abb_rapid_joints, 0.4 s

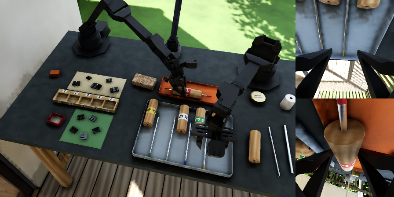R joints 69 41 75 -1 27 -26, 294 121 26, 23 56 -79, -96 -1 -29, 46. L joints 24 45 48 -5 81 28, 594 251 78, 13 3 -99, -6 100 2, 52. Camera 1032 135 833, -62 -16 -77, -26 96 1
T_ROB_R: MoveAbsJ [68.6,40.7,74.8,-1.4,27.1,-26.1], vmax, fine, tool0;
T_ROB_R: g_MoveTo 45.6;
T_ROB_L: MoveAbsJ [23.9,45.4,47.8,-4.7,80.6,28.0], vmax, fine, tool0;
T_ROB_L: g_MoveTo 51.8;

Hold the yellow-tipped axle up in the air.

T_ROB_R: MoveAbsJ [68.9,37.1,75.2,-1.6,30.6,-25.4], vmax, fine, tool0;
T_ROB_R: g_MoveTo 65.8;
T_ROB_L: g_MoveTo 51.7;
